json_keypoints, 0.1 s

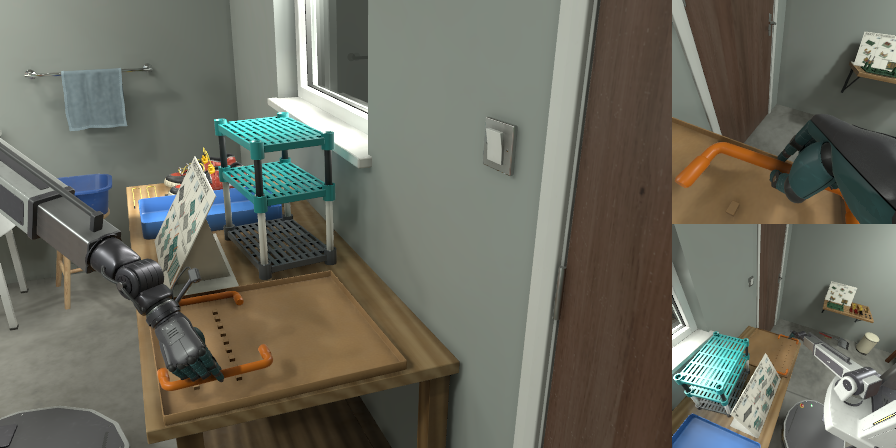R 590 -496 65, 49 7 -87, 14 -99 0, 0, tips 15 33 122, 16 60 122, 7 32 72, -8 29 65, -17 31 57. Base. Camera 618 -1507 738, 19 91 -36, 98 -21 -2
{"arm": {"points": [531.2, -504.4, 168.6, 589.0, -485.6, 64.7, 591.8, -505.4, 64.6], "thumb": [15.5, 33.1, 122.2], "index": [16.3, 60.5, 122.0], "middle": [7.1, 32.5, 71.8], "ring": [-7.8, 28.8, 65.3], "little": [-17.0, 31.0, 57.5]}, "base": [0.0, 0.0, 0.000]}

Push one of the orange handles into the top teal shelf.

{"arm": {"points": [531.5, -503.9, 189.6, 589.4, -485.1, 85.8, 592.2, -504.9, 85.7], "thumb": [17.5, 46.1, 118.2], "index": [17.3, 51.5, 120.0], "middle": [7.1, 32.5, 70.8], "ring": [-7.9, 29.1, 64.0], "little": [-16.0, 31.0, 57.5]}}
